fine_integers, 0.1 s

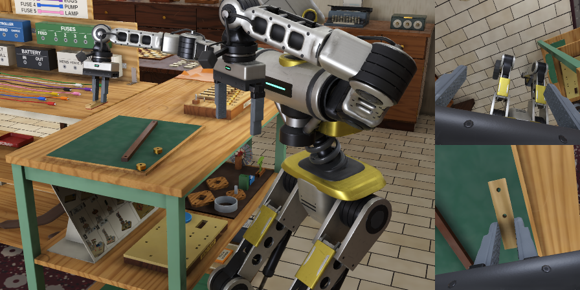R 314 -665 884, 16 11 -98, 56 -83 0, 21. L 333 161 1040, 0 0 -100, 0 -100 0, 110. Base. Camera 916 1003 1371, -50 -79 -35, -84 54 1
31421,-66458,88370,-29319,-8964,-2948,2082,33300,16082,104040,31413,-4,3,11000,0,0,0

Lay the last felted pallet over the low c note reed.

31410,-66464,88374,-29326,-8963,-2953,17,33300,16082,104040,31413,-4,3,11000,0,0,27
